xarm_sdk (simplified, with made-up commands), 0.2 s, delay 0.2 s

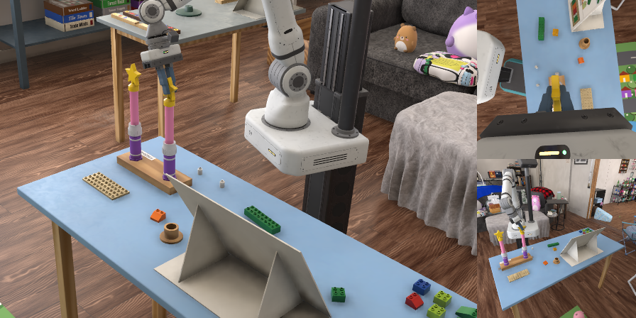R 494 55 320, -11 35 -93, 95 31 0, 14. Camera 1112 1711 1035, -40 -79 -47, -90 44 5
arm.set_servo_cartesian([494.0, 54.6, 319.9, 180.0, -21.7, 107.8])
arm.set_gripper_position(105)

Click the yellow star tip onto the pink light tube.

arm.set_servo_cartesian([494.6, 54.6, 307.9, 180.1, -21.7, 107.7])
arm.set_gripper_position(55)
